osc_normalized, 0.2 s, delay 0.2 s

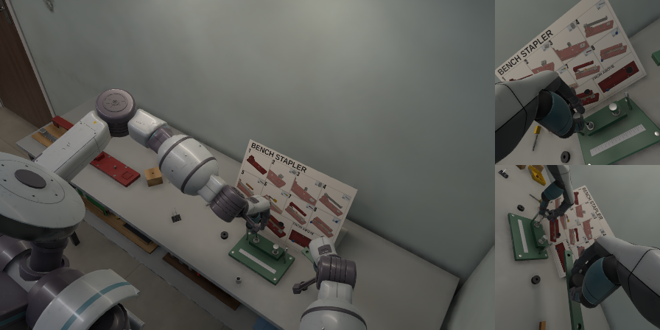R 626 -480 189, 27 -13 -95, 74 67 11, 28, tips 21 33 153, 34 82 154, 9 81 154. L 669 -212 127, 1 0 -100, -100 2 -1, 9, tips 20 -43 153, 33 -71 154, 8 -73 154. Base. Camera -37 -653 1250, 58 40 -71, 58 -82 1

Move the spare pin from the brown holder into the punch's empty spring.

[0.000, 0.000, 0.000, 0.000, 0.000, 0.000, 0.78, 0.000, 0.000, 0.000, 0.000, 0.000, 0.000, 0.000, 0.000, 0.000, 0.001, -0.002, -0.021, 0.000, 0.000, 0.000, 1.00, 0.000, 0.000, 0.000, 0.000, 0.000, 0.000, 0.000, 0.000, 0.000, 0.000, 0.000, 0.000]
